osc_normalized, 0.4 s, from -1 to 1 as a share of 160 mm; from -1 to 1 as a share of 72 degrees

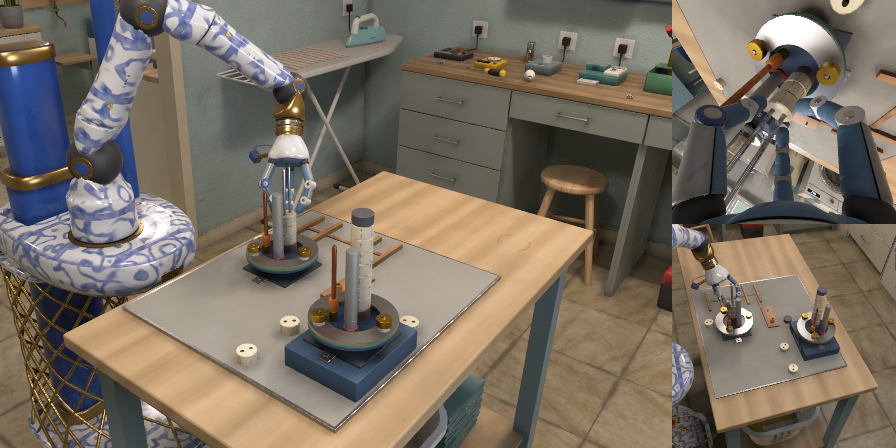R 419 203 969, 33 -43 -84, 44 86 -27, 38, tips 0 -30 147, 20 11 144, -26 12 147. Base. Camera 1227 -717 1538, -53 72 -45, 80 60 1

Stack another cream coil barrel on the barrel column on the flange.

[0.102, 0.267, 0.260, -0.006, 0.071, 0.100, 0.35, 0.000, 0.000, -0.006, 0.027, 0.020, 0.012, 0.002, 0.009, -0.006, 0.000, 0.000, 0.000]
